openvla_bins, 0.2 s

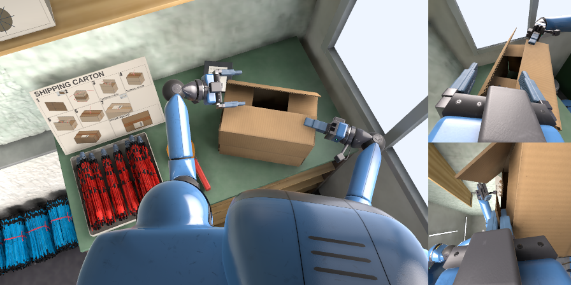R 320 -67 1287, -94 -32 15, 10 17 98, 8. L 84 -182 1263, 95 -8 31, 10 99 -3, 94. Base. Camera 1416, 0 -37 -93

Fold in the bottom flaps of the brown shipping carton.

128 128 128 128 128 128 12 128 146 134 100 128 137 255 128 128 128
